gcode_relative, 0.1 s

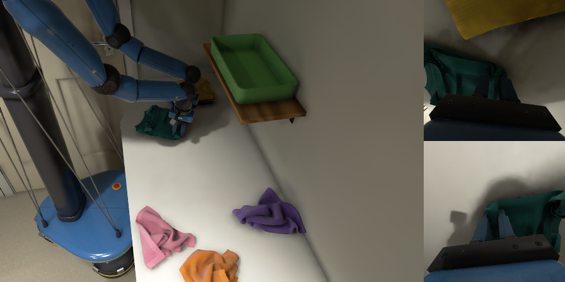R 440 21 822, -13 3 -99, -98 17 14, 22. L 460 138 821, -14 2 -99, 98 -17 -14, 24. Base. Camera 493 -983 1759, 7 71 -70, 100 -3 7

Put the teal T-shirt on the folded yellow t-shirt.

T1 G91 G1 X-1.7 Y-0.1 Z-0.7 A0.0 B0.0 C0.0 S11.8
T2 G91 G1 X-1.4 Y0.3 Z-0.5 A0.0 B0.0 C0.0 S17.7
